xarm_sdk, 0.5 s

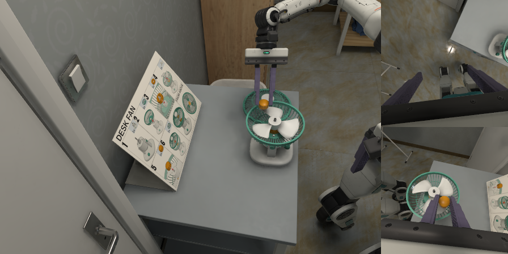R 382 -341 203, 31 59 -75, 88 -47 0, 31. L 361 94 326, 0 0 -100, 0 -100 0, 128. Base. Camera 754 259 926, -13 -63 -76, -94 33 -12
right.set_servo_cartesian([381.8, -340.5, 203.2, -179.8, -41.6, 61.9])
right.set_gripper_position(203)
left.set_servo_cartesian([360.9, 93.7, 326.1, 180.0, 0.0, 0.0])
left.set_gripper_position(850)
base.move(0.0, 0.0, 0.0)

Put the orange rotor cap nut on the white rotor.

right.set_servo_cartesian([369.4, -288.0, 200.6, -180.1, -41.9, 72.1])
right.set_gripper_position(3)
left.set_servo_cartesian([360.7, 93.7, 326.2, 179.9, 0.0, 0.0])
base.move(-0.3, 0.0, 0.0)
